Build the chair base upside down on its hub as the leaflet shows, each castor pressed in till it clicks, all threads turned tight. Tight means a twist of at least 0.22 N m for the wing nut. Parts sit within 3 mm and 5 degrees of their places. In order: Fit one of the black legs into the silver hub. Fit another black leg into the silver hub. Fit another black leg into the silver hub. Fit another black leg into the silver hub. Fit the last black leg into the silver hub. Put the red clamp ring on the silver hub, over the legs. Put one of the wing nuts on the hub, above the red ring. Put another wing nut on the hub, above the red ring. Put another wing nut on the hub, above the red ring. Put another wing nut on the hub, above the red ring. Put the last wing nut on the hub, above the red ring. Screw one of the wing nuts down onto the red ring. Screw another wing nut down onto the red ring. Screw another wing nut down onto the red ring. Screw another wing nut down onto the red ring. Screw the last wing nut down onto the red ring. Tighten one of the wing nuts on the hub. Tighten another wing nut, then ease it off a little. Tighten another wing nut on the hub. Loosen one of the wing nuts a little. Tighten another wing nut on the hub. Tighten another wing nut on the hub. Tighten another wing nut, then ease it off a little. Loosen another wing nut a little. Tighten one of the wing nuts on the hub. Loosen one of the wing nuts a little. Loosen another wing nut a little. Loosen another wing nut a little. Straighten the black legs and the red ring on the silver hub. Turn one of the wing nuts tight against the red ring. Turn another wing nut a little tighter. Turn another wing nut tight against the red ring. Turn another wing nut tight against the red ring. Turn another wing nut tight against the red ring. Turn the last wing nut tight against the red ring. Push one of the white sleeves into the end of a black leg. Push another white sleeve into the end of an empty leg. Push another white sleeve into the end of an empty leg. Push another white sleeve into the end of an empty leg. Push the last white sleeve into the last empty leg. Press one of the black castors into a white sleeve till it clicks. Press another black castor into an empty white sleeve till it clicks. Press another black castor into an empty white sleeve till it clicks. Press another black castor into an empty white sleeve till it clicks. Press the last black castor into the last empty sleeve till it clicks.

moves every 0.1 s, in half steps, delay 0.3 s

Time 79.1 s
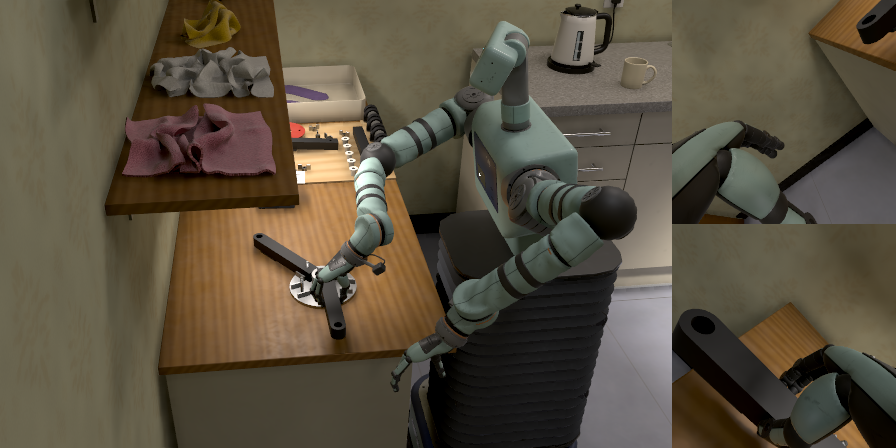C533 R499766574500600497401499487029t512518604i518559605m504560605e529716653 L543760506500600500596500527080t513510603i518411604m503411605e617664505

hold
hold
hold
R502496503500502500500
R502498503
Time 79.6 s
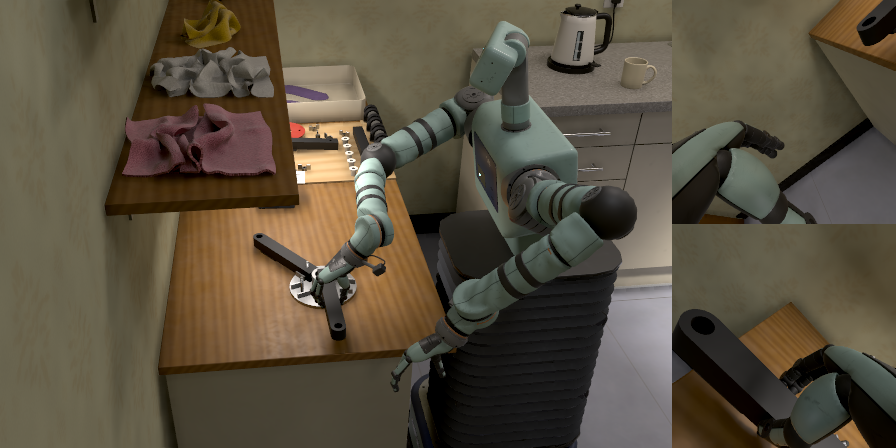C533 R499766573500600497401499487029t512518604i518559605m504560605e530716653 L543760506500600500596500527080t513510603i518411604m503411605e617664505

R501500502
R501500502
R504498502
R506498501
R505496504t503523494
R502496506
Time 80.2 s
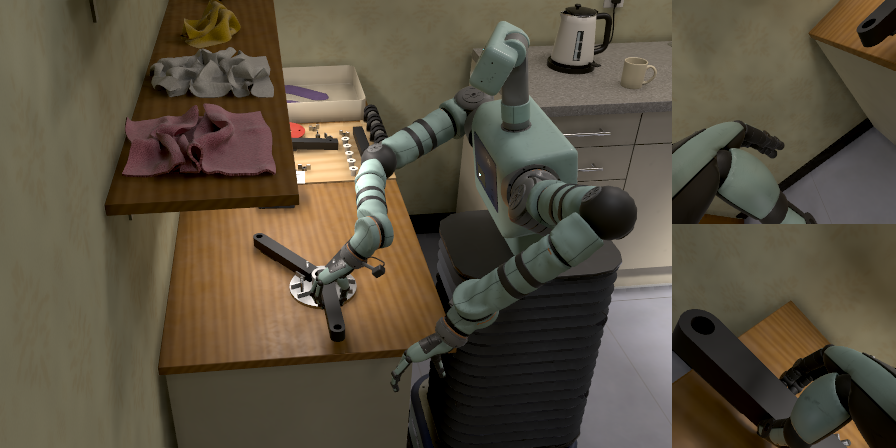C533 R499767573500600497401499488029t512518604i518559605m504560605e530717653 L543760506500600500596500527080t513510603i518411604m503411605e617664505

hold
R499498503
R501500502
R503504501
R503506501
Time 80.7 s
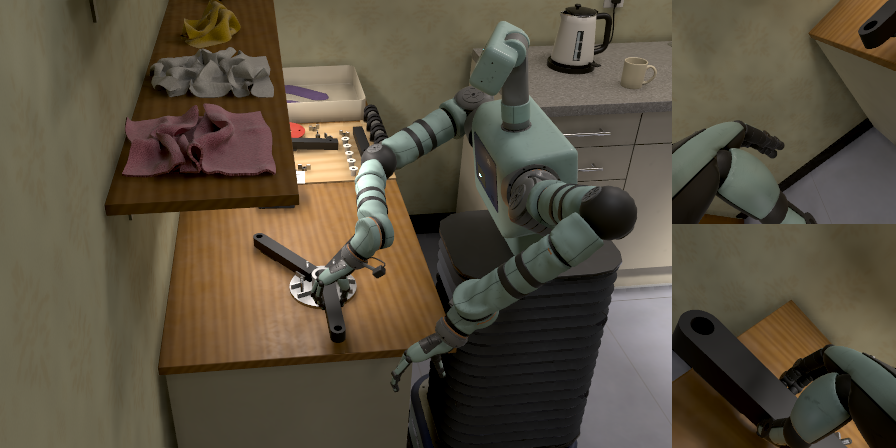C533 R499768574500600497401499488029t512518604i518559605m504559605e530717653 L543760506500600500596500527080t513510603i518411604m503411605e617664505

R504506502e502498496
R502506503e499494496
R502506503e501494494
R502502503e502496496
Re502498496
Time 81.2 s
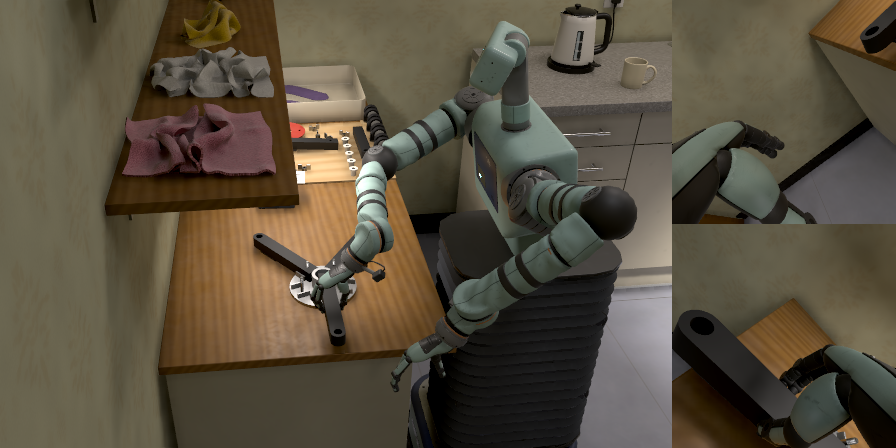C533 R499770573500600497401499488029t512518604i518559605m504559605e530717652 L543760506500600500596500527080t513510603i518411604m503411605e617664505

hold
hold
R501492502496500501500
R501488502494500499500
R501488502496500498500
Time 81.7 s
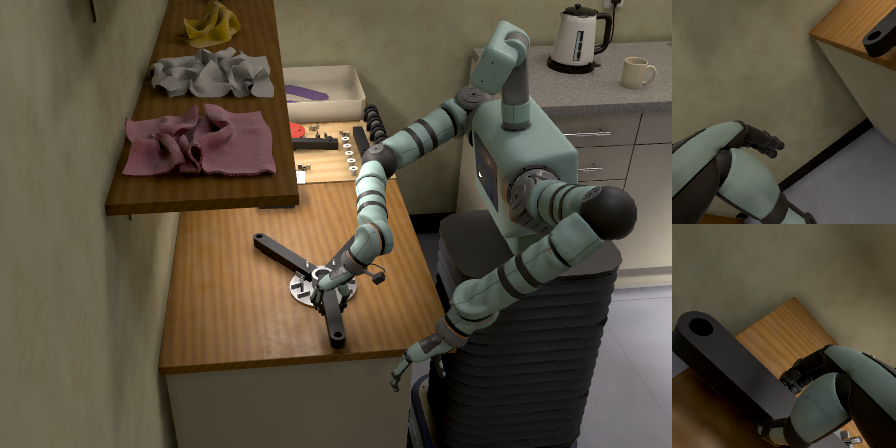C533 R499772573500600497401499488029t512518604i518559605m504559605e530717652 L543760506500600500596500527080t513510603i518411604m503411605e617664505

hold
hold
R503496501
R506496501
hold
R504496502
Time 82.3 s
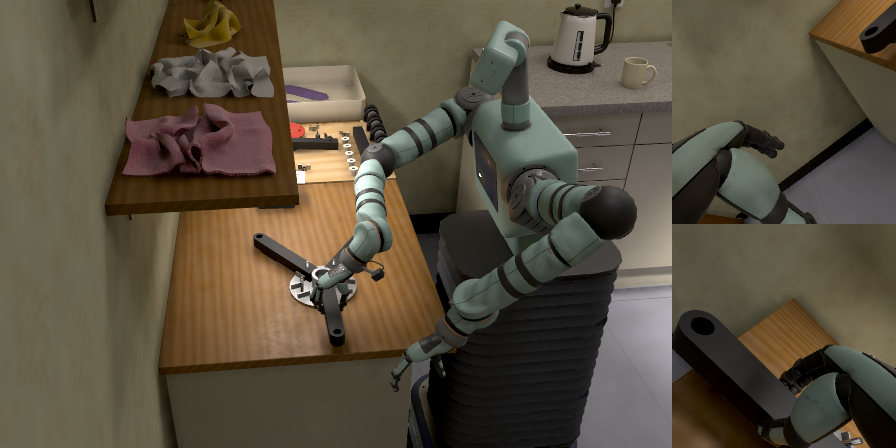C533 R499771573500600494401500488029t512518604i517559605m504559605e530716653 L543760506500600500596500527080t513510603i518411604m503411605e617664505

R502496503
R501496504
R501498504
R499498503
hold
R501496502
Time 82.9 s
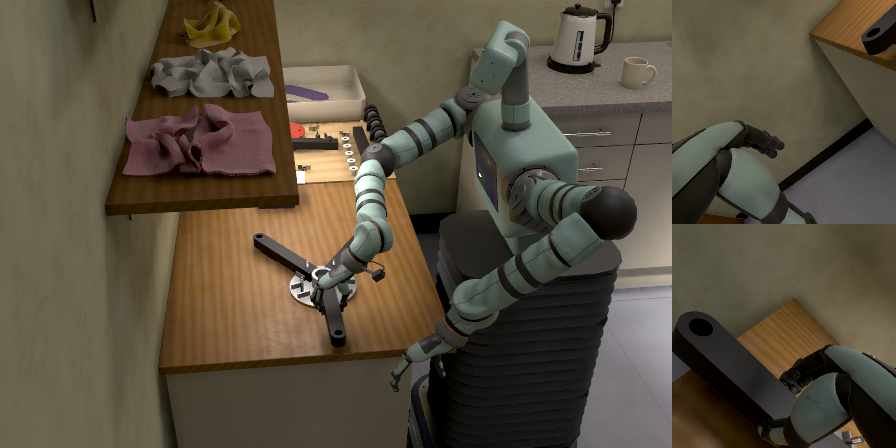C533 R499771573500600494401500488029t512518604i518558605m504559604e530717654 L543760505500600500596500527080t513510603i518411604m503411605e617664505

R500496500t504523493m500493498
hold
R503496501
R506498501
R504498502
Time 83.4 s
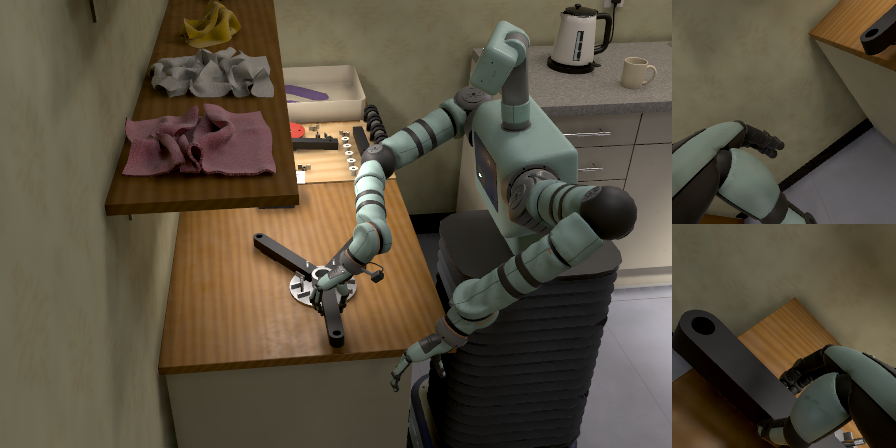C533 R499772573501600494401500488029t512518604i517559605m503559605e530717653 L543760506500600500596500527080t513510603i518411604m503411605e617664505

hold
hold
R504500502
R504506502
R502510503501498502500e503500493
R502512503e502494492
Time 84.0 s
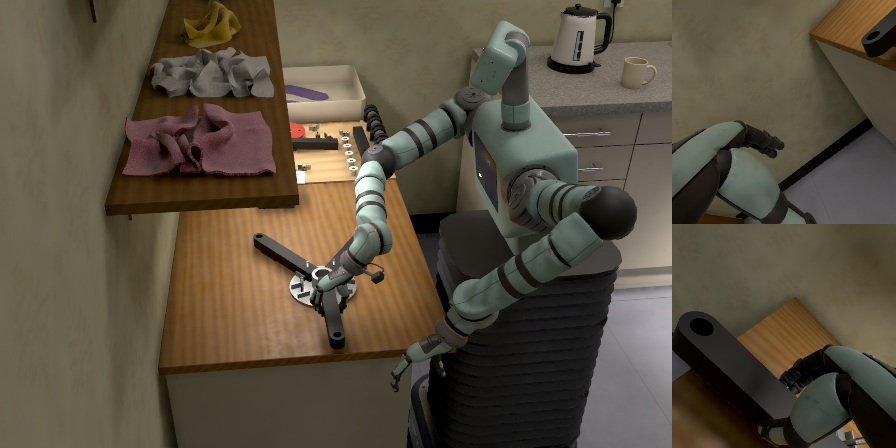C533 R499772573500600494401500488029t512518604i517559605m503560605e530717653 L543760506500600500596500527080t513510603i518411604m503411605e617664505

R501510502e502494492
R503508501e503494491
R504508502e503494491
R504506502e502494489
R503500501502500499500
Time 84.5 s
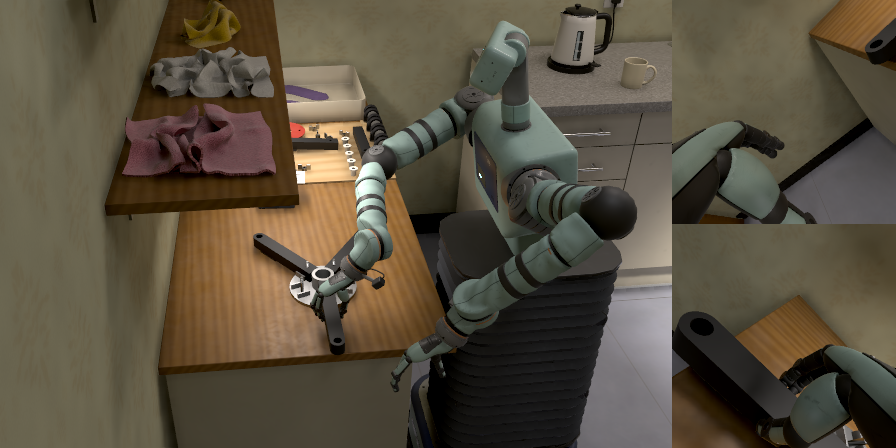C533 R499776573500600495401499487029t513518604i518559606m503560605e530717652 L543760506500600500596500527080t513510603i518411604m503411605e617664505

R501496502
hold
hold
R504496502t502517495i500488497m500495498
Rt501506499i500496499m500498499
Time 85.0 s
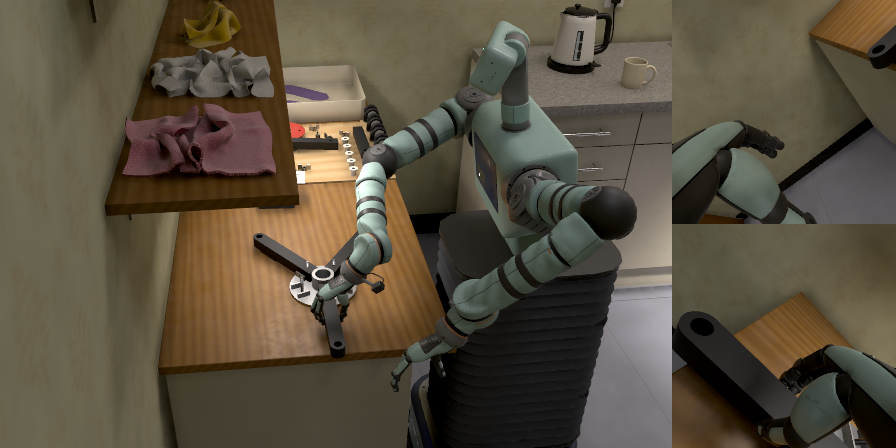C533 R499779573500600496401500487029t512518604i518559606m503560605e531716651 L543760506500600500596500527080t513510603i518411604m503411605e617664505

R501496502t500499500i500501500m500501500
Rt500499500i500501500m500501500
Rt500499500i500502500m500502500
Rt501499500i500502500m500503500
Rt501495500i500506500m500506500
Rt501494500i500507500
Rt500496500i500505500
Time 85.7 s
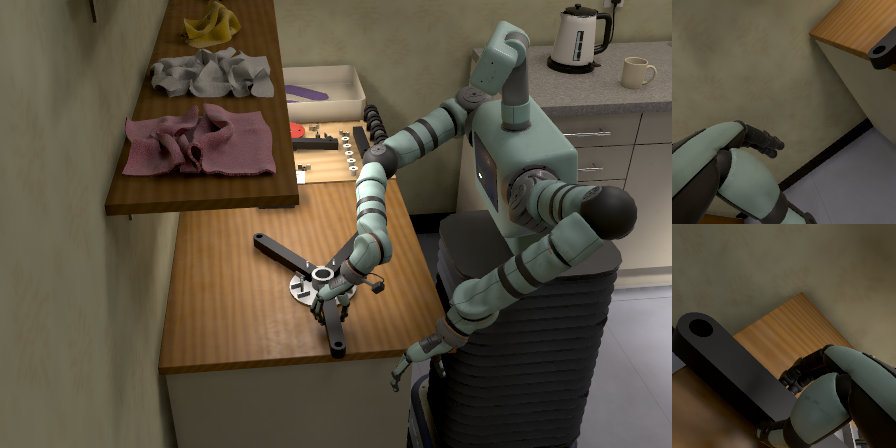C533 R499779573500600496401500487033t512515604i518561606m503561605e531716651 L543760506500600500596500527080t513510603i518411604m503411605e617664505

R502496503t500499500
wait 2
Rt500504500i500497500m500498501
Rt500506500i500495500m500496501
Ri500495500m500495500
Rt500505500i500494500m500494500
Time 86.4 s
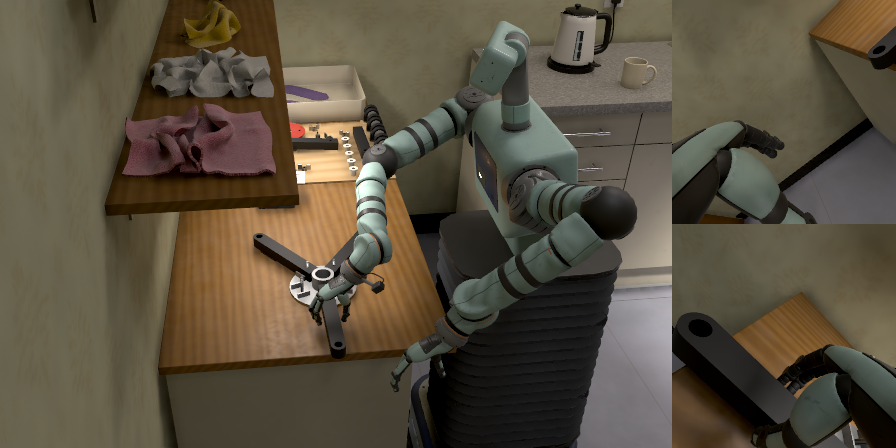C533 R499779573500600496401500487044t513511605i518568606m503567605e531716651 L543760506500600500596500527080t513510603i518411604m503411605e617664505

Rt500504500i500494500m500494500
Rt500499500i500494500m500495500
Rt500501499i500498499m500499499
Rt500506499i500496499m500499499
Rt501512498i500494498m500498499
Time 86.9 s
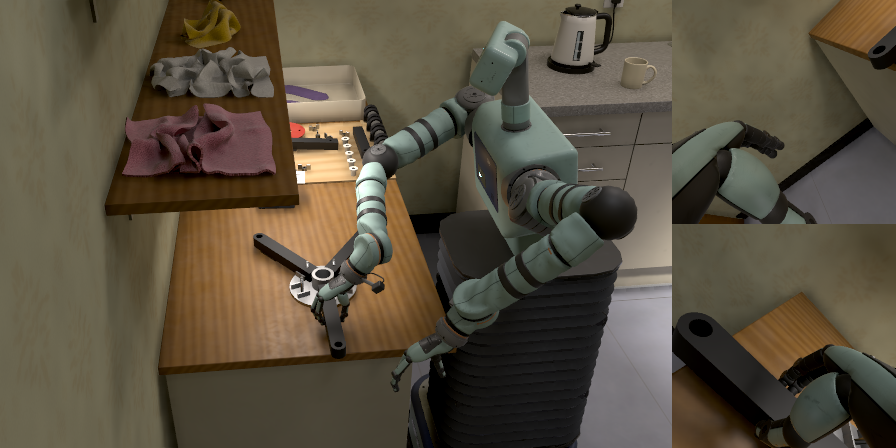C533 R499779573500600496401500487032t513516605i518560606m503560606e531716651 L543760506500600500596500527080t513510603i518411604m503411605e617664505

Rt501513498i500493498m500497499
Rm500496499
Ri499492498
hold
hold
R501496502498502501500
hold
R499496503
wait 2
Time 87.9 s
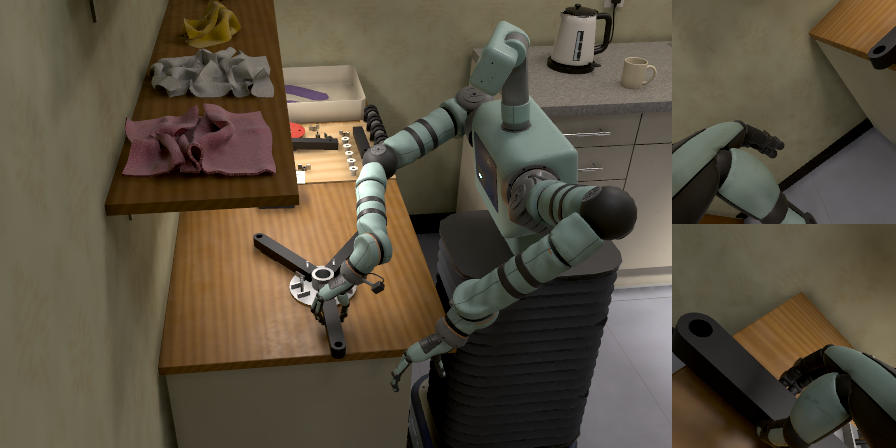C533 R499779573500600495401500487030t512517604i517559605m503560605e531716651 L543760506500600500596500527080t513510603i518411604m503411605e617664505

hold
R501496502500502500500
hold
hold
hold
hold
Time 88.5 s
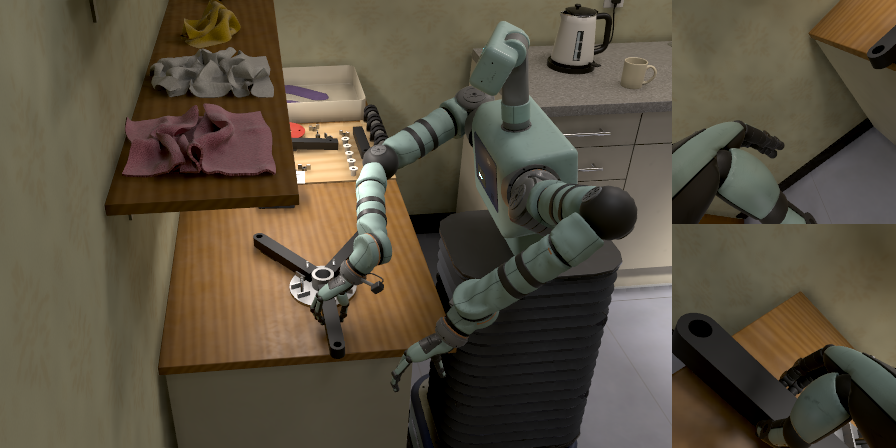C533 R499779573500600495401500488030t512517604i517559605m503560605e531716651 L543760506500600500596500527080t513510603i518411604m503411605e617664505

Rt501506499i500496499m500498499
Rt501500500i500499500m500499500
Rt500499500i500501500m500501500
Rt500499500i500502500m500502500
Rt500498500i500503500m500503500
Rt500497500i500503500m500503500
Rt500495500i500506500m500506500
Rt500497500
hold
Ri500502500
hold
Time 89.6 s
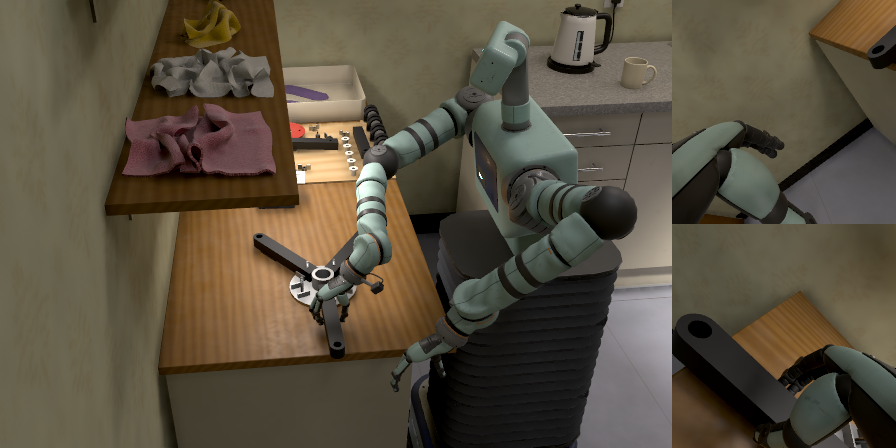C533 R499779573500600495401500488039t512512605i518564605m503564605e531716651 L543760506500600500596500527080t513510603i518411604m503411605e617664505

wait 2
R502482503 L502476503
R502466503t501501500i500499500e493474500 L502450503
R502450503t501506500i500497500m501498500e492464498 L504430502
R502442503t500501500i501500500m501500500e491466501 L503420501
R502456506i500499500m500499500 L501434502
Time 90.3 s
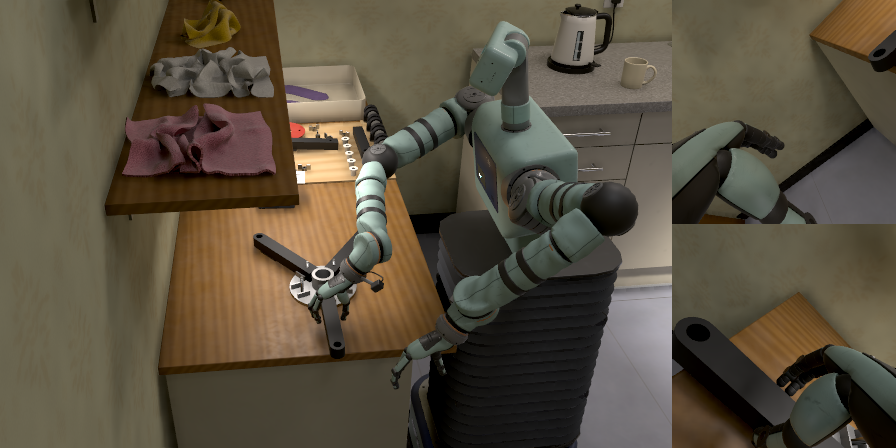C533 R499777573500600495401500489045t512511604i518568605m503568605e530715651 L543757506500600500596500527080t513510603i518411604m503411605e617662506

R501474512500502500500t500499500 L501452504
R501482512 L501460502e477456545
R501484512500502500500 L501462502e491470533
R501482512 L500462500e516492513
R500478522500504500500i500501500 L501452502500498500500e550514492
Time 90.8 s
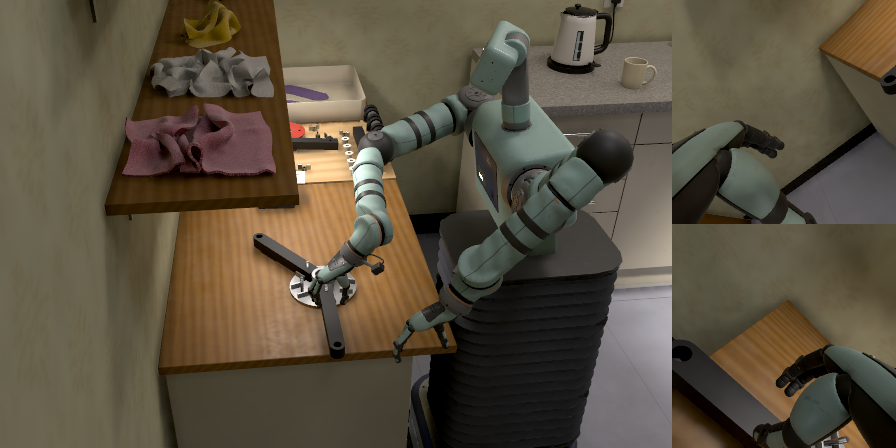C533 R499766574500600495401499489041t513512605i518566605m503567605e528708653 L543740506500600500596500527080t513510603i518411604m503411605e616645520

R497468553497510499500 L503426505e580532482
R493462585496516501500 L503406505e581538483
R490468606496520501500 L502408506e559536486
R488476617496522498500 L501422504e537530487
R486486621496524498500 L499440503e525534480
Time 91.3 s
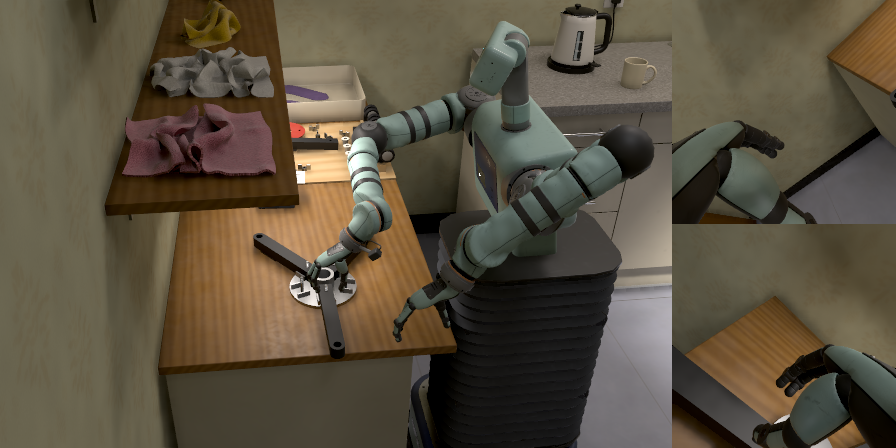C533 R498760583499600493400499495042t513512605i518566605m503566605e524704659 L542725505500600500596500528080t513510603i518411604m503410605e626644523

R486492621497524499500 L501458502e517540471
R489496622497524499500 L501480502e507528478
R490496621496524501500 L503492501
R489498622496524501500
R488498624497524499500
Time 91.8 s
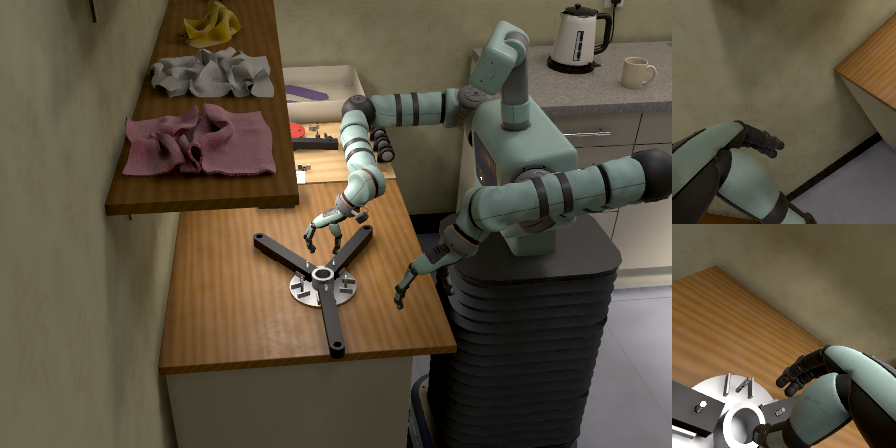C533 R494756615497599489401499516042t513512605i518567605m503566605e518698687 L542709506500600500596500528080t513510603i518411604m503410605e638654519

R488498624496524501500
R489500622496524501500
R489498622497524502500
R489498622497524502500
R489498622497524502500
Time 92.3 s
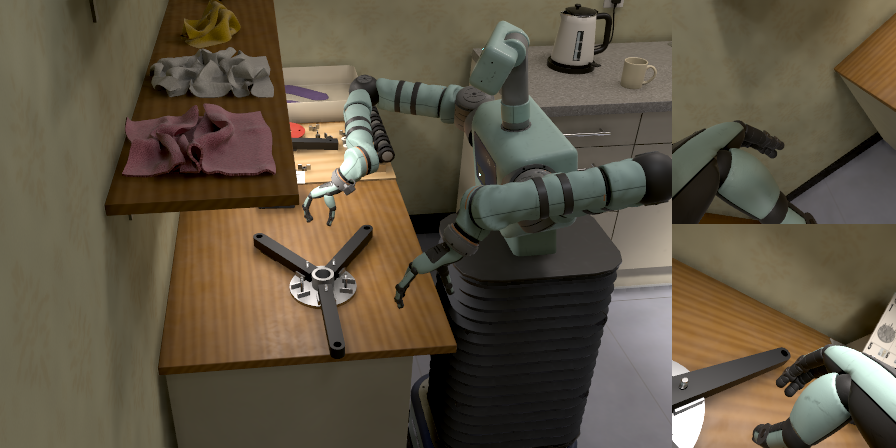C533 R491755648493598484408499538042t513512605i518567605m503566605e523695716 L542709506500600500596500528080t513510603i518411604m503410605e638655518

R488498620497524502500
R489498619497524502500
R490498621497524502500e563476556
R489496619498524504500
R489496619498524504500
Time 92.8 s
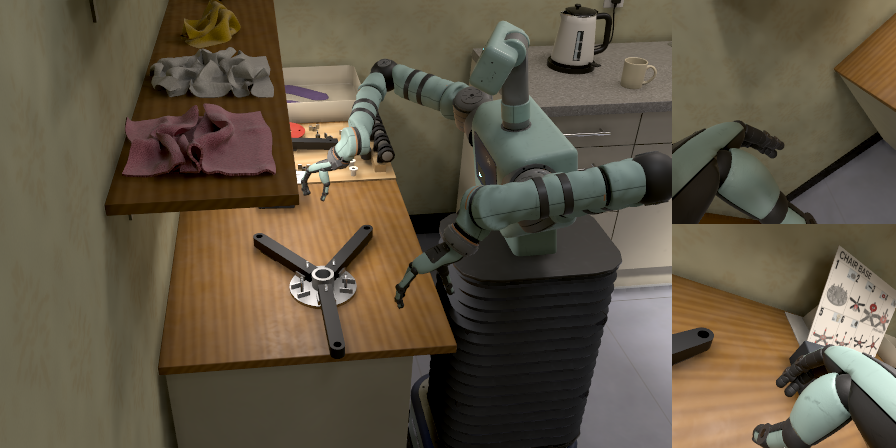C533 R487755678487598482417499556042t513512605i518567605m503566605e538693740 L542709506500600500596500528080t513510603i518411604m503410605e638655518

R489496619496524505500
R489496619496524505500
R489498619498522504500
R488498617498522504500
R488496617498524504500
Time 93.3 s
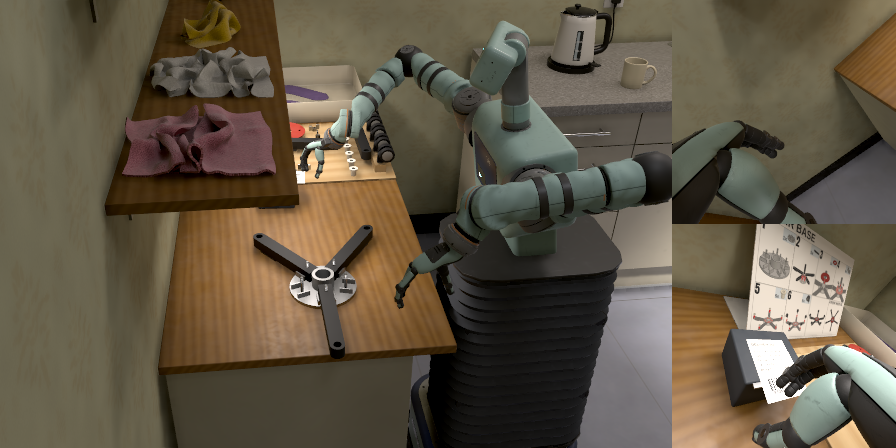C533 R483755715479596482434499575042t513512605i518567605m503566605e556687754 L542709506500600500596500528080t513510603i518411604m503410605e638655518

R491496618499524506500
R490496616499524506500
R490496616497524507500
R491496618499524506500
R490498616499524506500
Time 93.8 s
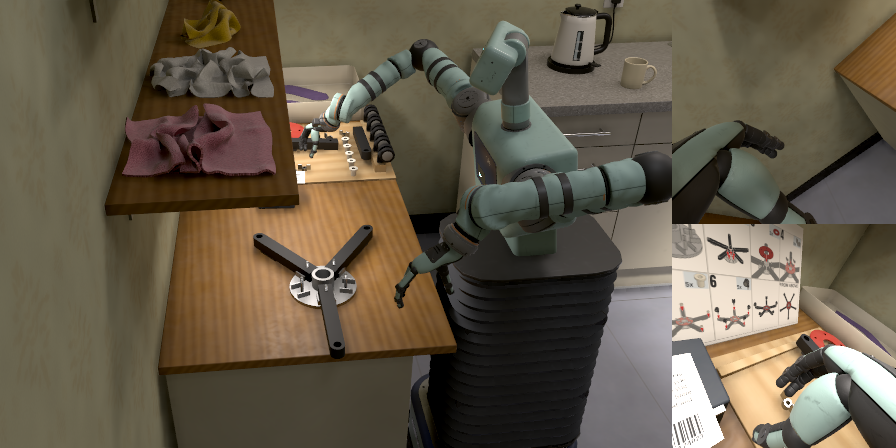C533 R480755748472595485452500588042t513512605i518567605m503566605e567684758 L542709506500600500596500528080t513510603i518411604m503410605e638655518

R487500616499524506500e485510496 L502498499
R489506614500522507500e474516494
R490514609500522507500
R490520602501522504500
R492526583502518503500
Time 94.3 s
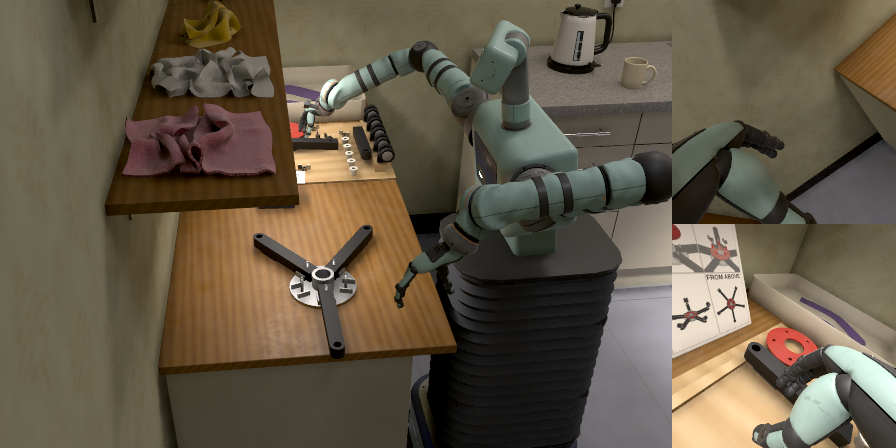C533 R476756781464593490473500596042t513512605i518567605m503566605e567685759 L542709506500600500596500528080t513510603i518411604m503410605e638655518

R495530559502512503500
R497530534502508503500
R499526513
R501514502
hold
